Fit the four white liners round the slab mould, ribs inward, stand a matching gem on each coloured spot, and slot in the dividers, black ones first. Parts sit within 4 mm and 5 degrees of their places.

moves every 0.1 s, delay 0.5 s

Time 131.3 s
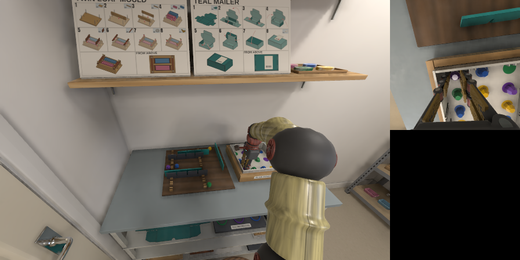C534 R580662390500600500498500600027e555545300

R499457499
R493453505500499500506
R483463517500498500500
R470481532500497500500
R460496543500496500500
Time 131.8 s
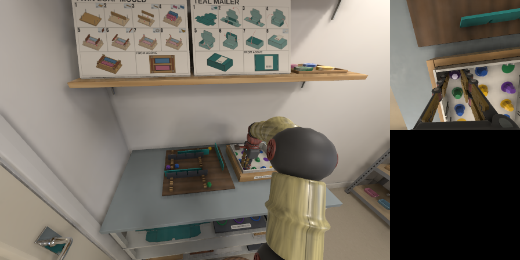C534 R581660390500600500498500600031e555544299

R455504548500495501500
R453505549500495501500
R454504549501495500500
R454504549501495500500
R453505548501495501500
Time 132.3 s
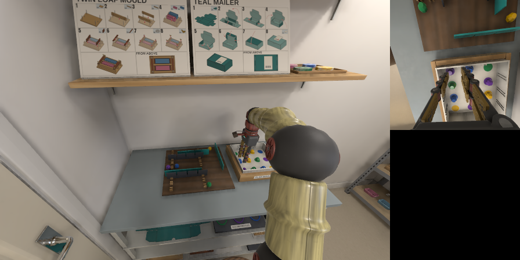C533 R574642397500600500496500600037e552542300

R453505549501495501500
R458511544501496501500
R467520535501497500500
R480526521501498500500
R491524509
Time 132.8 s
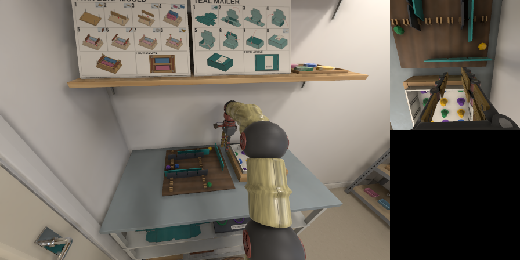C534 R552644422501600499487501599037e546553320

R498515501
R500506498
hold
hold
hold
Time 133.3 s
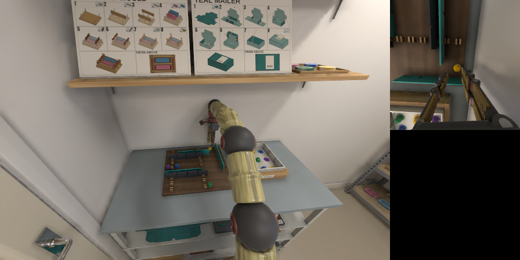C534 R534653442501600499481501598037e539569338

R500507499
R500515499
R500519498
R500515499500500500483
R500509498
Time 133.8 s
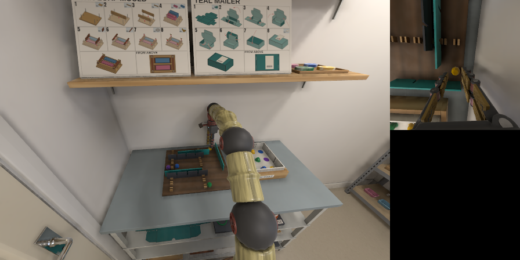C534 R533657443500600500481500598037e538570339

R500503499
hold
R499498499
hold
hold
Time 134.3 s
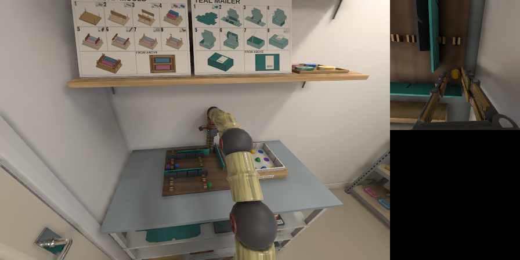C534 R533664443500600500481500598037e538572340

hold
hold
R500489498501500500492
R500478498
R500462499
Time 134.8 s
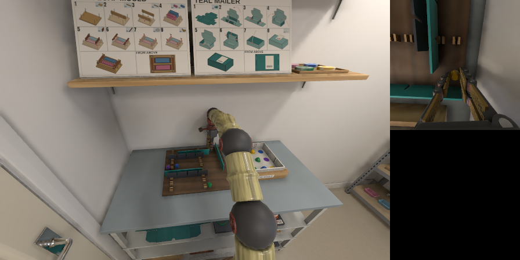C534 R533665443500600500481500598027e538572341

R501455498
R507454495
R517460490499500500500
R533474483
R547489475
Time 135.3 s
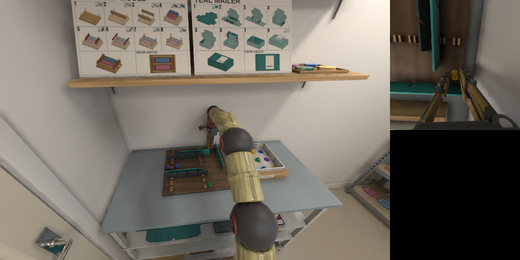C534 R533660443500600501481499598026e538571339

R555499471
R556500471500500500500
R554501471
R553501472
R553500471
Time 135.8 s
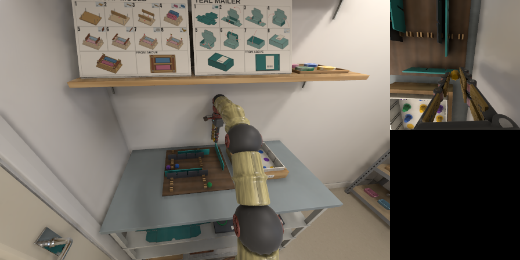C534 R542642438500600500481500598026e542564334

R554500471
R554500471
R554500471
R554500472
R554500471
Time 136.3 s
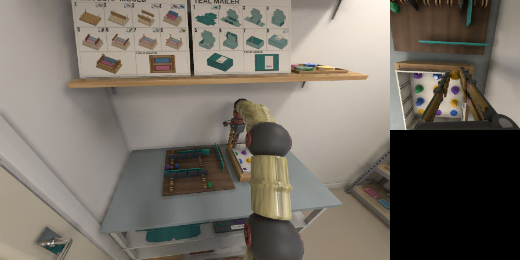C534 R571643424499600500481500598026e553555323

R554500471
R553500471
R548501474
R542500478
R530500484500500499500
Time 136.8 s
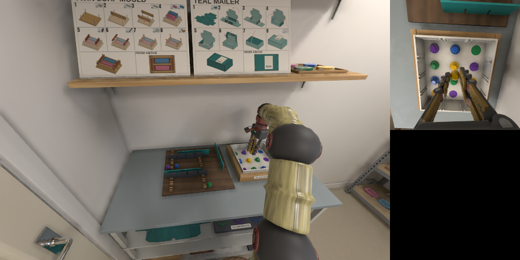C534 R599644409499600500481500598026e563551314

R520499489
R509499493
hold
R499498499
hold
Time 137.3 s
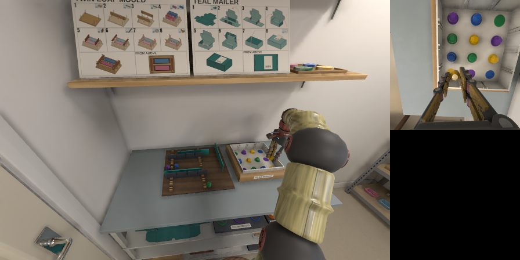C534 R623645397499600500481500598026e572551309

R499500499
R500513498
R500527498
R500534498
R499530499
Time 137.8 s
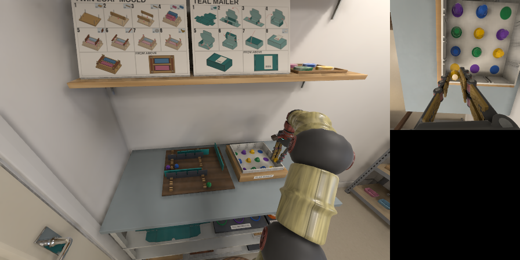C534 R627646395500600500481500598026e574551308

R499520499
R499510499
hold
R499500498
hold
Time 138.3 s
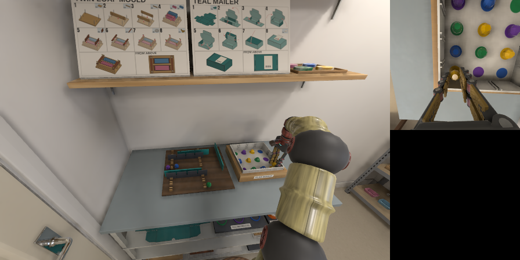C534 R627657394500600499481501598026e575553310

hold
R500499499500500500510
R500499499500500500505
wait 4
R499494499
R499486499
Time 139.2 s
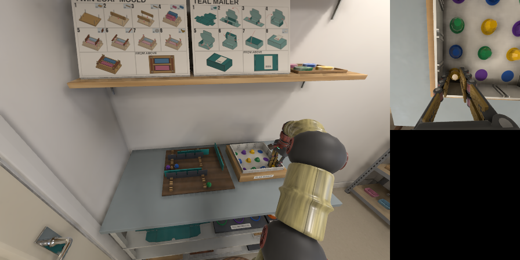C534 R627662395500600500481500598026e576555311

R499472499
R499456499
R491452500501501500506
R476462500
R458479500499502500500
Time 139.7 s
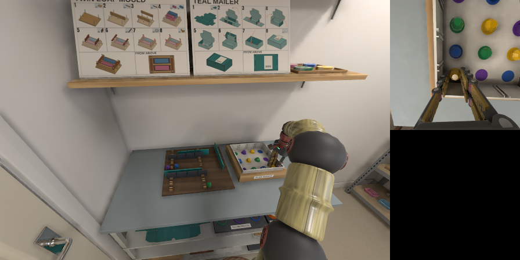C534 R627662394500600500481500598031e576555311

R444492502499503500500
R437500502500504500500
R435502501500505501500
R436501501500505501500
R436501502500504501500
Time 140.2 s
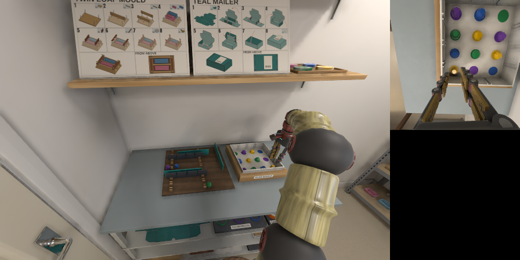C534 R623644395500600501482499598031e571549307

R435501502500504501500
R435501501500504501500
R436501501500504501500
R436502501500504501500
R435502502500505501500
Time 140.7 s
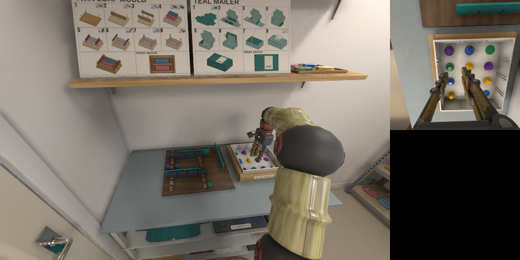C534 R593643396501600500489500599037e559544302

R435502501500505501500
R435502501500504501500
R436502501500504501500
R436501502500504501500
R436501502500504501500
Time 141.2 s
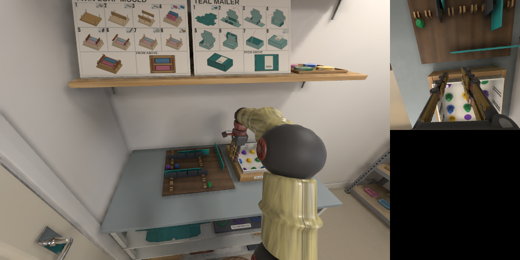C534 R560645398501600500496500600037e548542299

R436503502500504501500
R436506502500504501500
R437509502500504501500
R438514502500504501500
R443517502500504501500
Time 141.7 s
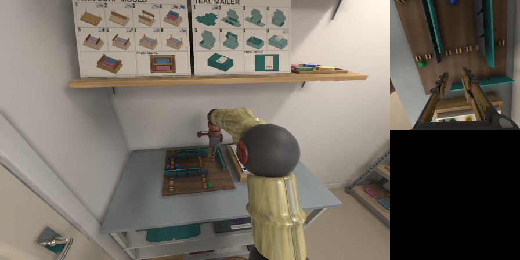C534 R527646399501600500504500600037e538543301

R449516502500504501500
R460512501
R472508501501502502500
R485504501
hold
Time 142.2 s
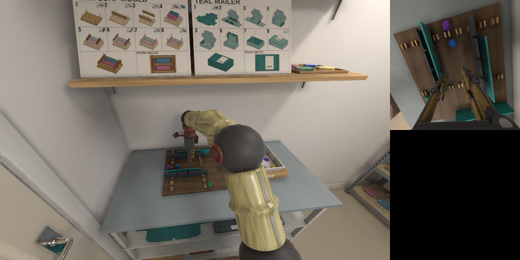C534 R494650401501600500511500599037e526547307

hold
hold
R501499499500500500500
R501500499
R501507499
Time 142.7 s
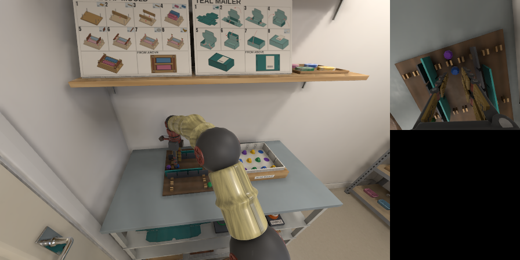C534 R475657401500600500515500599037e517552312

R502515500
R502518500
R502515500500500500483
R501509499
R501503499
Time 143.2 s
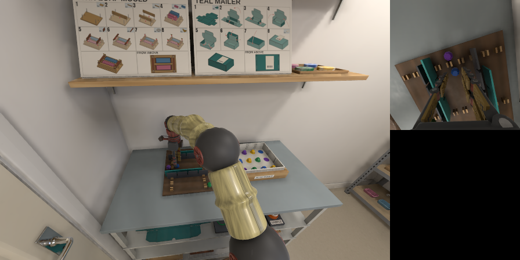C534 R474657402500600500515500599037e517553312

R501499499
hold
hold
hold
R501498500500500500492
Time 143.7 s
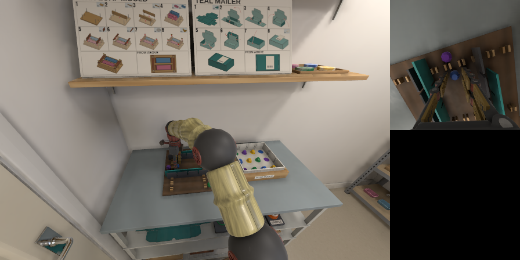C534 R475665402500600500515500599037e516555314

hold
hold
hold
hold
hold
R503498499
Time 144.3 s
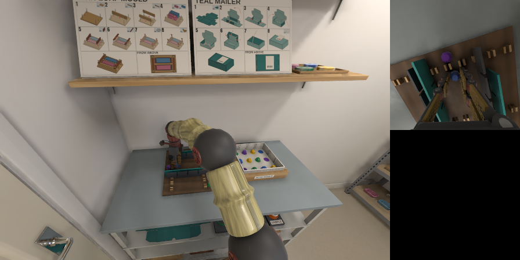C534 R475665402500600500515500599026e516555314

hold
hold
hold
R501489500
R501477500
R501463499
